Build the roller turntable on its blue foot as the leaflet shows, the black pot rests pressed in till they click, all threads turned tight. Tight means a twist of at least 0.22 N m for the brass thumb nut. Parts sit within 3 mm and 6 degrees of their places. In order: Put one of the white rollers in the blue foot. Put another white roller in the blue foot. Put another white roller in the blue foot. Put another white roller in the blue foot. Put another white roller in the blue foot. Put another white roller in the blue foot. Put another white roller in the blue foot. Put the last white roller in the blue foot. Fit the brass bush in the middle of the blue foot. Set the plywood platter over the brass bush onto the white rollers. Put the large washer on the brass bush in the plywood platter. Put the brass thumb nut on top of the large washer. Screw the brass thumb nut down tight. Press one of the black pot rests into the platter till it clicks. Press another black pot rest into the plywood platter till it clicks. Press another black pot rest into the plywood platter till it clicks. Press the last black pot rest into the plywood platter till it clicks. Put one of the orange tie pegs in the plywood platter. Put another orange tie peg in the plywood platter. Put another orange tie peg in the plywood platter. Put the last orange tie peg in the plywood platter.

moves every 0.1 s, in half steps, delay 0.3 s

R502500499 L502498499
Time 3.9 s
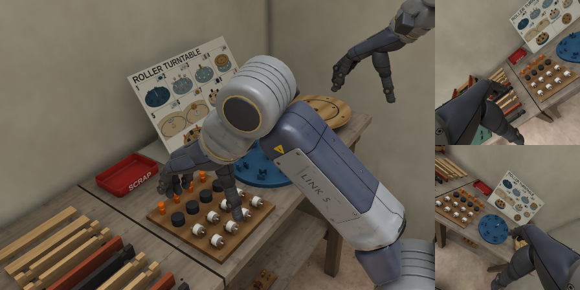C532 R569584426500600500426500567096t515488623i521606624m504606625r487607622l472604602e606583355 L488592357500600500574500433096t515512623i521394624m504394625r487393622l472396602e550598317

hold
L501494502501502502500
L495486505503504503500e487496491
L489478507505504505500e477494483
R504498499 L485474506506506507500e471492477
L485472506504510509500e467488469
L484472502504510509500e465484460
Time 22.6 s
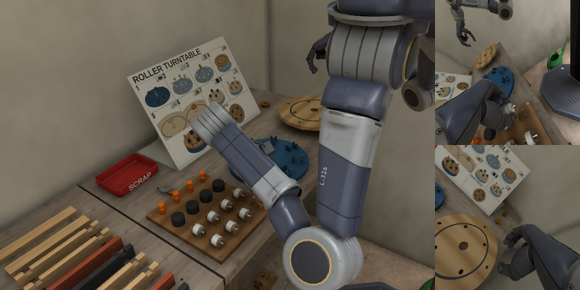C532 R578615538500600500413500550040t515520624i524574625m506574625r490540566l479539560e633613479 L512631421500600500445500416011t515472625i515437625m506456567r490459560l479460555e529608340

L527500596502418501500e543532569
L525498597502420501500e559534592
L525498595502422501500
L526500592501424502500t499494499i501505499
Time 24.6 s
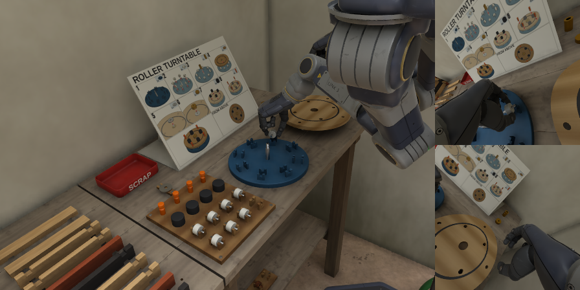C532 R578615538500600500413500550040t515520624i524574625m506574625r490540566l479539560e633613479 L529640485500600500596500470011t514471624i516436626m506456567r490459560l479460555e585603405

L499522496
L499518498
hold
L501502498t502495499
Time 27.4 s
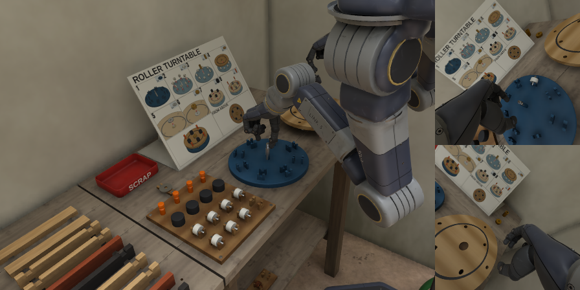C532 R578615538500600500413500550040t515520624i524574625m506574625r490540566l479539560e633613479 L520630457499600499556500417022t515478624i515428626m506456574r490460566l479461560e569617379

L474502418498556499500e508498506
L468502401500568500500e472506503
L461500390500576500500e436512492
L462498394500576500500
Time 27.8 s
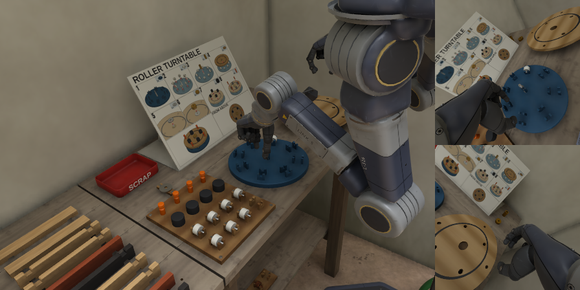C532 R578615538500600500413500550040t515520624i524574625m506574625r490540566l479539560e633613479 L516630445500600499527499404022t515478624i515428626m506456574r490460566l479461560e568617374

L473500420499556498500
L484502448499534498500
L489500466498524499500
L489500468498524501500e457498462
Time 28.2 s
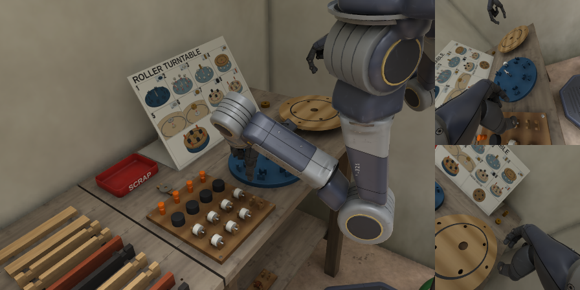C532 R578615538500600500413500550040t515520624i524574625m506574625r490540566l479539560e633613479 L508629423499600501474500403022t515478624i515428626m506456574r490460566l479461560e558619373

L489502466498524501500e457494447
L490504461498522499500e458490443
L490512461499524498500e465488447
L487528460499530498500e475486451
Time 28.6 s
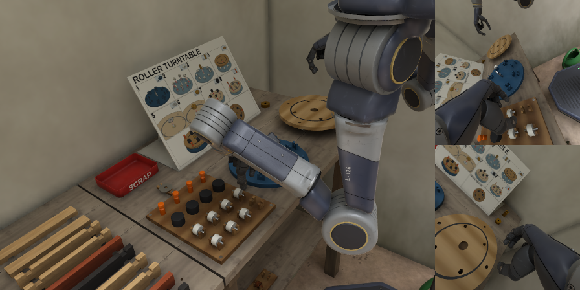C532 R578615538500600500413500550040t515520624i524574625m506574625r490540566l479539560e633613479 L505629415499600500453500412022t515478624i515428626m506456574r490460566l479461560e546619364

L491536465500524500500e488488464
L495534483500510500500
L498522494500502500500
L502508499
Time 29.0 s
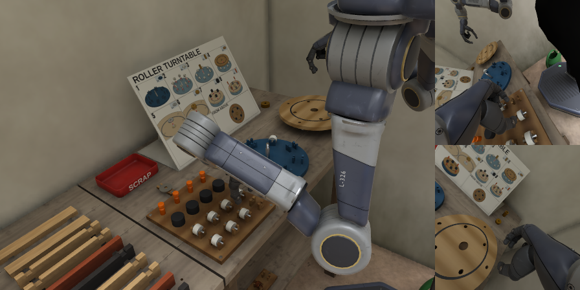C532 R578615538500600500413500550040t515520624i524574625m506574625r490540566l479539560e633613479 L503635406500600500437500423022t515478624i515428626m506456574r490460566l479461560e541616354

L502502499
hold
hold
L501514498
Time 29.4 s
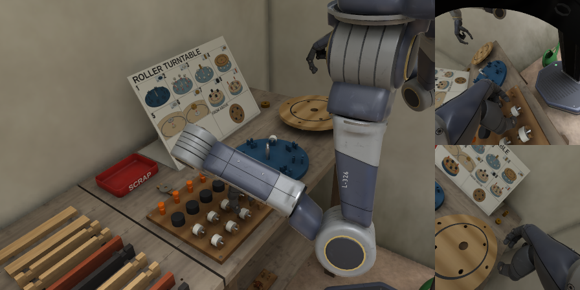C532 R578615538500600500413500550040t515520624i524574625m506574625r490540566l479539560e633613479 L503638406500600500436500423022t515478624i515428626m506456574r490460566l479461560e542617354

L501530498
L502532499
L502526499t500496500i500506500
L501514498t500490500i500507500
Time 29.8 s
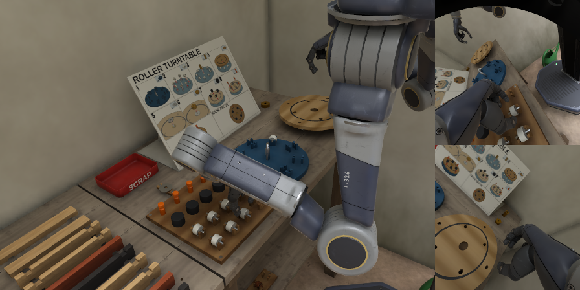C532 R578615538500600500413500550040t515520624i524574625m506574625r490540566l479539560e633613479 L503640406500600500436500423022t515478624i515428626m506456574r490460566l479461560e544617355

Lt500495500i500507499
Lt500496500i500506499
hold
Lt501495499i501505499m500500498r500499498l500499498
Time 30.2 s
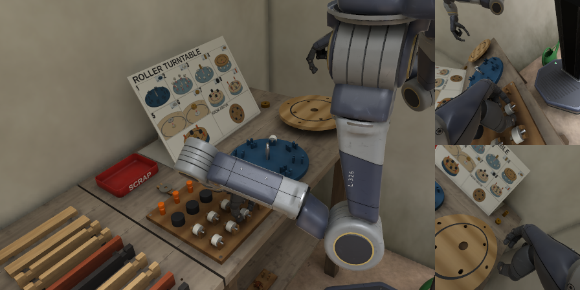C532 R578615538500600500413500550040t515520624i524574625m506574625r490540566l479539560e633613479 L503645406500600500436500423013t515472624i515433626m506456574r490460566l479461560e547618358

Lm500500497r500500497l500500497
Lt501494499i501505499m500500497
Lm500500497r500500497l500500498
Lm500500497l500499498
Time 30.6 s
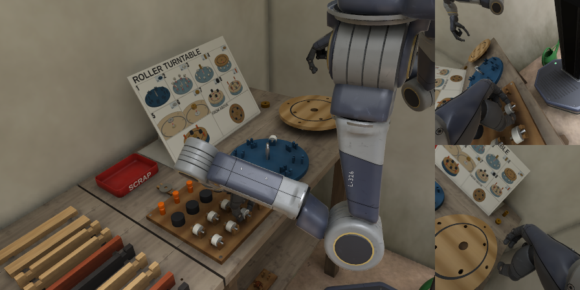C532 R578615538500600500413500550040t515520624i524574625m506574625r490540566l479539560e633613479 L503645406500600500436500423011t515471624i515436625m506456572r490460564l479461558e547618358

Li500506499m500500497r499499498
hold
Le488492470
Lr500499498l500500499e477484442
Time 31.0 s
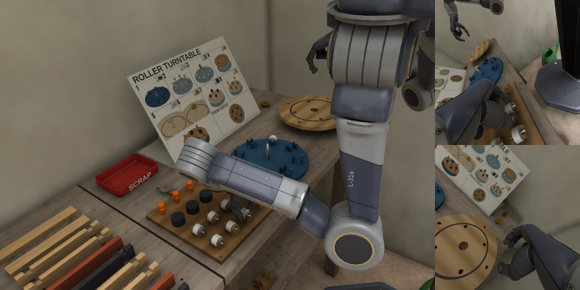C532 R578615538500600500413500550040t515520624i524574625m506574625r490540566l479539560e633613479 L503645406500600500436500423011t515471625i515436626m507456569r491460562l479460556e547618358

Le470476433
Le466470432
Le462466434
Le459460436
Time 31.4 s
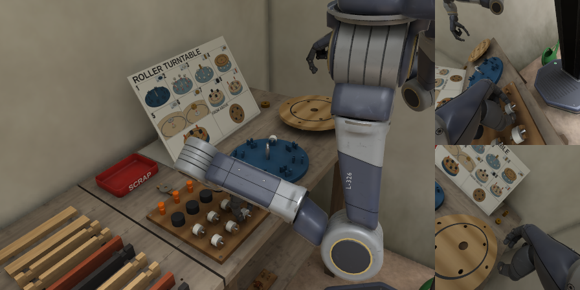C532 R578615538500600500413500550040t515520624i524574625m506574625r490540566l479539560e633613479 L503645406500600500436500423011t515471625i515436626m507456568r490459560l478460555e544616352

Le457454439
Le454450444
Le451446449
Le451442455
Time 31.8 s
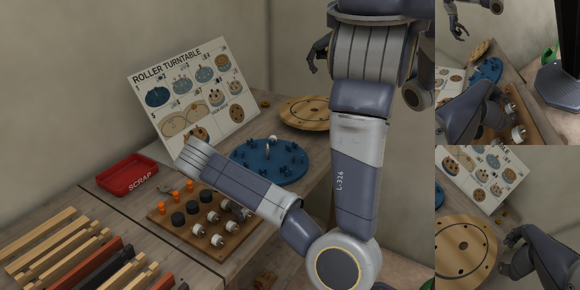C532 R578615538500600500413500550040t515520624i524574625m506574625r490540566l479539560e633613479 L503645406500600499436499423011t515471625i515436626m507456568r490458559l478460554e536608337

Le451438461
Le448434468
L502500499e448432474
Le447432481
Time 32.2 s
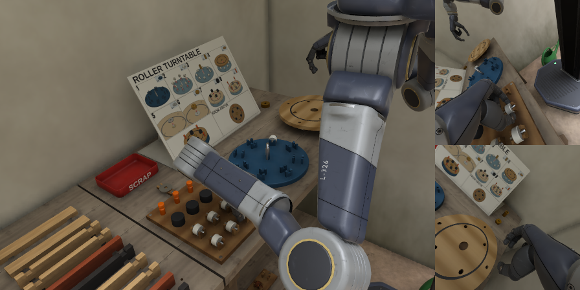C532 R578615538500600500413500550040t515520624i524574625m506574625r490540566l479539560e633613479 L503645406500600499436500423011t515471625i515436626m507456568r490458559l478460554e523593323

L502494499e455438487
L502478499e473458493
L503458503e488474493
L510434514502496499500e489476497
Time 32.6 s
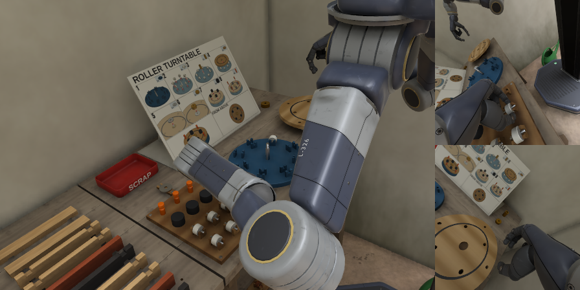C532 R578615538500600500413500550040t515520624i524574625m506574625r490540566l479539560e633613479 L503645406500600499436499423011t515471625i515436626m507456568r490458559l478460554e514581319

L521426534500488500500
L540450564500468500500
L554476589500450500500
L562490602500446500500
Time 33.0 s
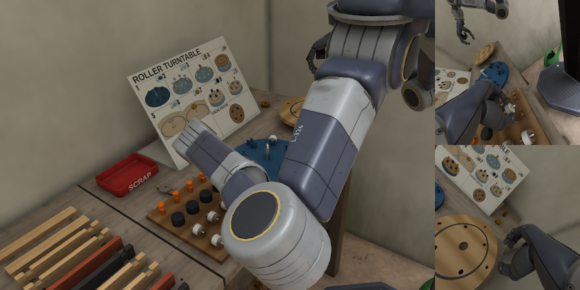C532 R578615538500600500413500550040t515520624i524574625m506574625r490540566l479539560e633613479 L504634408500600500438500421011t515471625i515436626m507456568r490458559l478460554e509573318

L562498604500446500500e471568578
L563498606502446501500e491600601
L563498607502446501500
L558498603502448501500
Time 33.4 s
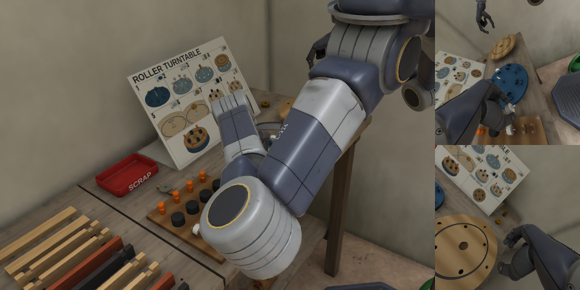C532 R578615538500600500413500550040t515520624i524574625m506574625r490540566l479539560e633613479 L517629431500600499474499404011t515471625i515436626m507456568r490458559l478460554e501581330

L553498593502452501500
L549500582501456502500
L544504571500460500500
L541506564500464500500
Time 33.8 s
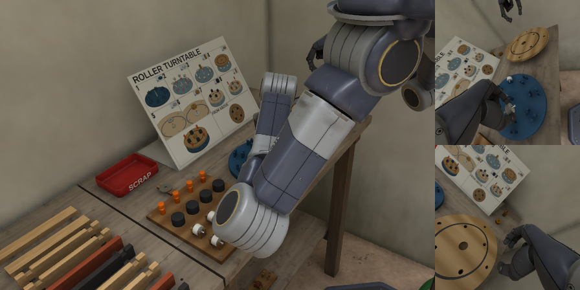C532 R578615538500600500413500550040t515520624i524574625m506574625r490540566l479539560e633613479 L530628454500600500512500401011t515471625i515436626m507456568r490458559l478460554e506603358

L538518556501468502500
L532538550501472502500
L524548535500482500500
L512542515500492500500
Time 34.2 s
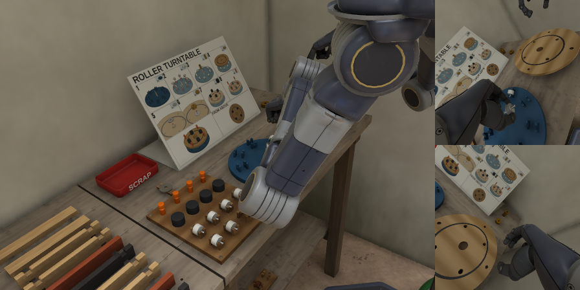C532 R578615538500600500413500550040t515520624i524574625m506574625r490540566l479539560e633613479 L539630469500600500539500408011t515471625i515436626m507456568r490458559l478460554e515610380

L502526501
hold
Lt499495498
hold
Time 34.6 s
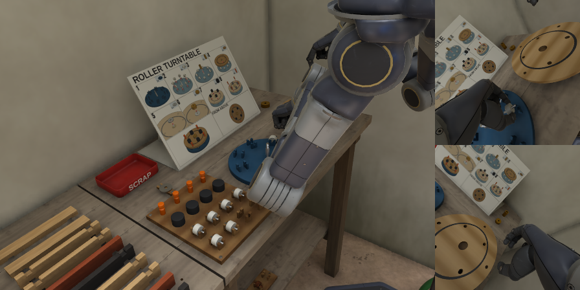C532 R578615538500600500413500550040t515520624i524574625m506574625r490540566l479539560e633613479 L542638474500600499547500412011t515471625i515436626m507456568r490458559l478460554e518611385

L499500498
L499506498
L499518498499498504500
L499524498
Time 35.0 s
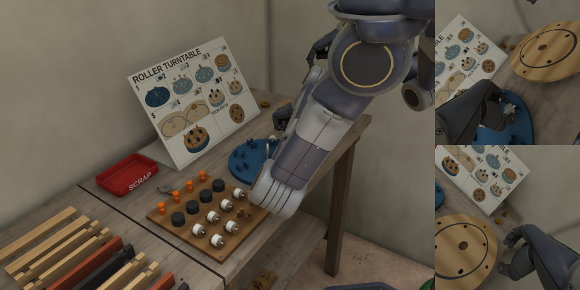C532 R578615538500600500413500550040t515520624i524574625m506574625r490540566l479539560e633613479 L542639474500600500547500412011t514472624i515436626m507456568r490458559l478460554e519612384

L501522498
L499514498t502495499
L501506498
hold
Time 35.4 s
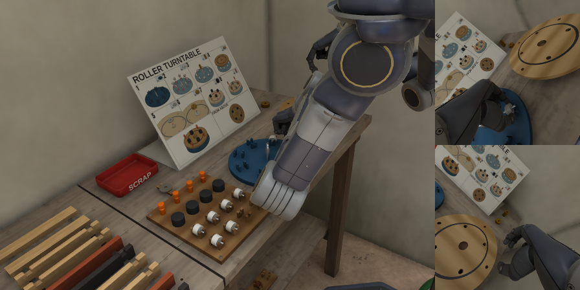C532 R578615538500600500413500550040t515520624i524574625m506574625r490540566l479539560e633613479 L542644474498600499547500412011t514472624i515437626m507456568r490458559l478460554e520613383

hold
Lt500496499i501504499
Lt500499500i500501500
Lt500501500i500499500
Lt500502500i500498500
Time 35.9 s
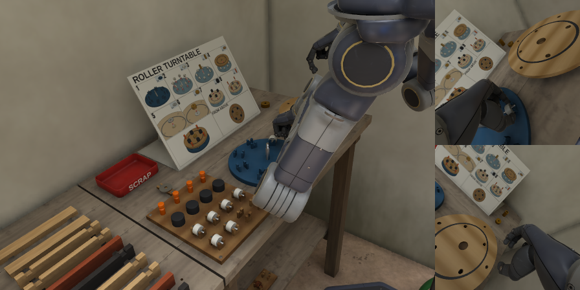C532 R578615538500600500413500550040t515520624i524574625m506574625r490540566l479539560e633613479 L542645474498600499547500412011t515472624i515437626m507456568r490458559l478460554e520613383

Lt500503500i500497500
Lt500504500i499496500
Lt500502500i499495500m500500502r500500502l500500502
Li500497499r500501504l501501503
Lm500499503r500501505l501501504
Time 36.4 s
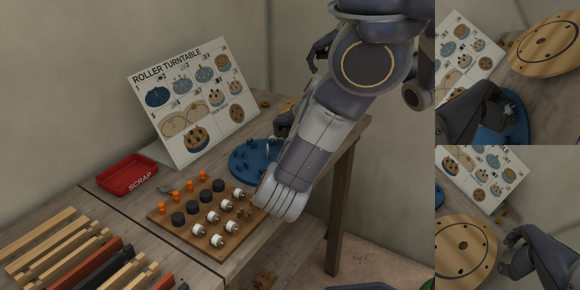C532 R578615538500600500413500550040t515520624i524574625m506574625r490540566l479539560e633613479 L542645474498600499547500412016t515475624i515433626m507456568r490458559l478460554e520613383

Lm500500502r500501503
L499496498m500500502r500500502l500500502
L499482498i500501500m500500502
L499462496t500502500i500498500m500500502r500500501
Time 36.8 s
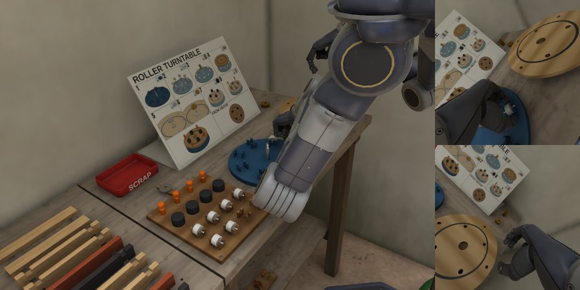C532 R578615538500600500413500550040t515520624i524574625m506574625r490540566l479539560e633613479 L542645474498600499547500412019t515476624i515430625m507456570r490459564l479461558e520613383

L492440486500502500500
L485432473500508500500m500500502
L474452455500518500500
L466478441498526501500
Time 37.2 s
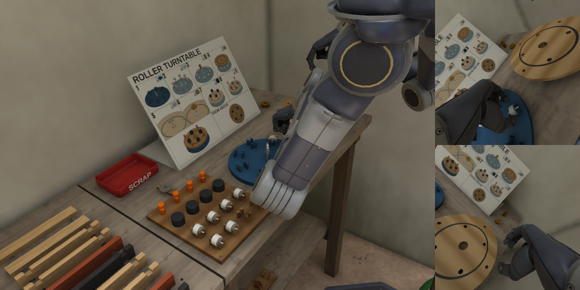C532 R578615538500600500413500550040t515520624i524574625m506574625r490540566l479539560e633613479 L541639474498600499547500412020t515477624i515429625m507456573r490460565l478461559e519612384

L463488437500530500500e492498413
L459492432502532499500e448466406
L454498425500532500500e429444397
L450502418498534499500e441430387
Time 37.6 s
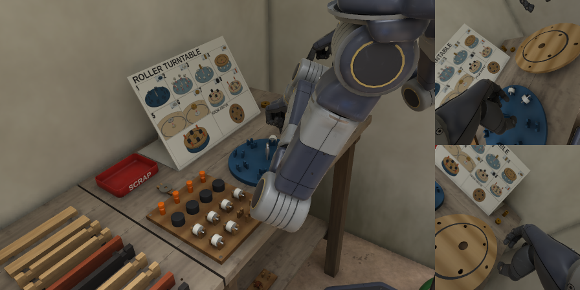C532 R578615538500600500413500550040t515520624i524574625m506574625r490540566l479539560e633613479 L535630463498600499533500406021t515478624i515428625m507456574r490460566l478461559e518612375

L445502407498538499500
L440500396499544498500
L437500393499546498500
L435500393498546499500e497376395
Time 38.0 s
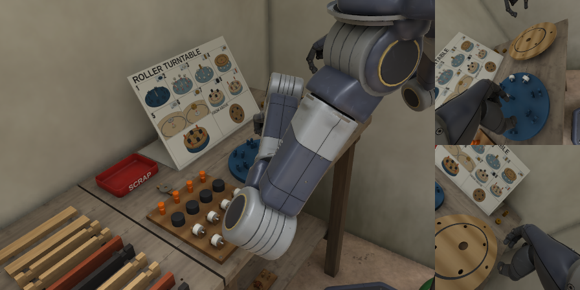C532 R578615538500600500413500550040t515520624i524574625m506574625r490540566l479539560e633613479 L525630447498600500507500400021t515478624i515428625m507456574r490460566l478461559e507602352

L434500397498544499500e517402421
L434500399499544498500e528432441
L435498401500544500500
L440500404500544500500
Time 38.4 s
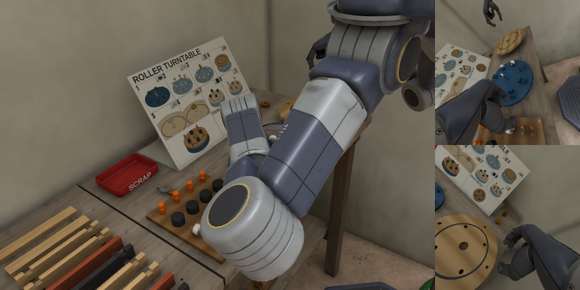C532 R578615538500600500413500550040t515520624i524574625m506574625r490540566l479539560e633613479 L512630423499600500472499404022t515478624i515428625m507456574r490460566l478461559e503576324

L452516420499538498500
L464534443499528498500
L480538470500516500500
L495532489e497508505
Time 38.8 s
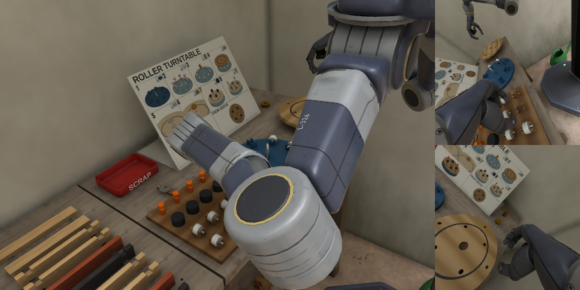C532 R578615538500600500413500550040t515520624i524574625m506574625r490540566l479539560e633613479 L498630402499600501443500418022t515478624i515428625m507456574r490460566l478461559e510565314

L501516498
L500504500
hold
L502498499
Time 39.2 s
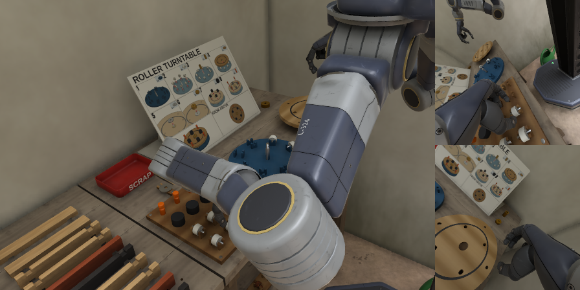C532 R578615538500600500413500550040t515520624i524574625m506574625r490540566l479539560e633613479 L494638396500600501435501424022t515478624i515428625m507456574r490460566l478461559e511568314

L502500499
L502514499
L504528501
L504530501
L502524499t500496500i500503500
L502514499t500495500i500511500
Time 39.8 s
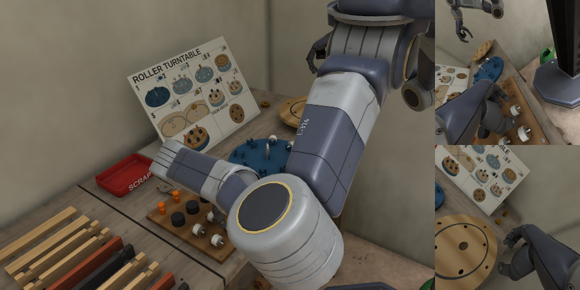C532 R578615538500600500413500550040t515520624i524574625m506574625r490540566l479539560e633613479 L494640396500600501435500424022t515478624i515428625m507456574r490460566l478461559e511568314

hold
Lt500496500i500505500
Lt500499500
Lt501497499i501504499m500501499
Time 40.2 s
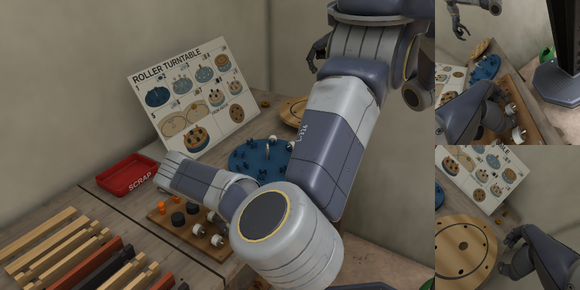C532 R578615538500600500413500550040t515520624i524574625m506574625r490540566l479539560e633613479 L495645397500600501436501424016t515475624i515432625m507456574r490460566l478461559e511572315

Lt501497499i501505499m500500497r500500497l501500498
Lt501496499i501506499
Lt500495499m500500497r500500497l501500497
Li500504499m500500497r500500497
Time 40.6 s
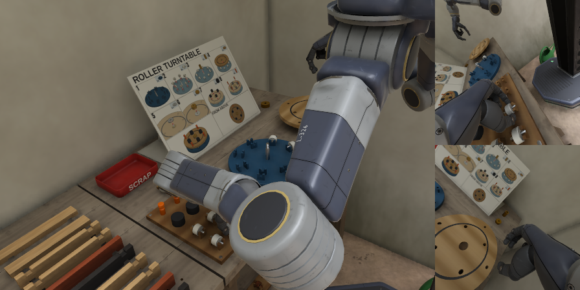C532 R578615538500600500413500550040t515520624i524574625m506574625r490540566l479539560e633613479 L495645397500600501436500424012t515473624i515436625m507456574r490460566l478461559e511572315

Lm500500497l500499498
L501496498m500500497r500499498
L502480499
L502464506
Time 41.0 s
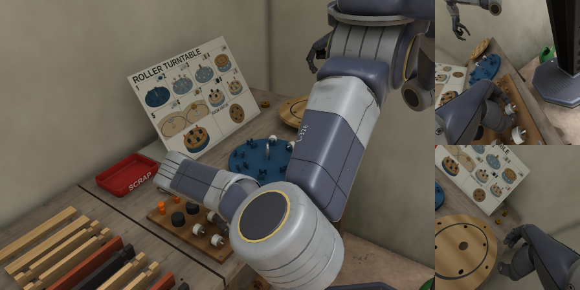C532 R578615538500600500413500550040t515520624i524574625m506574625r490540566l479539560e633613479 L495645397500600501436500424012t515473624i516438625m507456570r490460562l479461556e511572315

L508462529498504501500e472482511
L516466560500508500500e449488534
L520480592500512500500
L526492613500514500500
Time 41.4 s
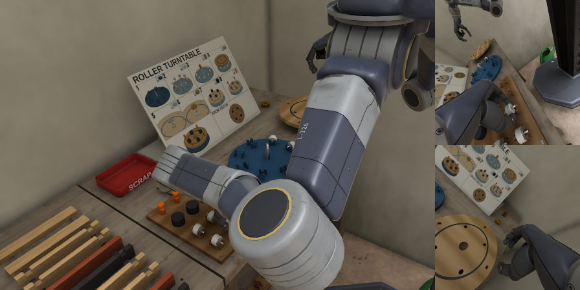C532 R578615538500600500413500550040t515520624i524574625m506574625r490540566l479539560e633613479 L495641397500600501436500424012t515473624i515438625m507456567r490459560l479460555e511570315

L530498620500516500500e423518601
L528498623500516500500e429514614
L528498623502516499500e441512621
L530498620502516501500e454510626
